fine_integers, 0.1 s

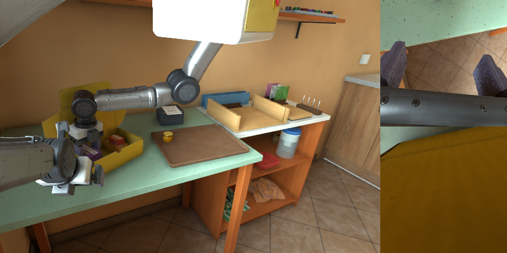R 410 95 61, 10 -1 -99, -9 -100 0, 51. L 227 258 122, 38 -52 -76, -80 -60 0, 94. Base. Camera -209 522 485, 42 -80 -42, -87 -49 6
41002,9477,6140,31287,-1398,1603,5150,22707,25767,12196,24027,-12095,8790,9400,0,0,0

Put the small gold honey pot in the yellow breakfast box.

39919,8583,9640,31295,-1392,1612,6450,22712,25774,12202,24029,-12095,8788,9400,2,-1,0
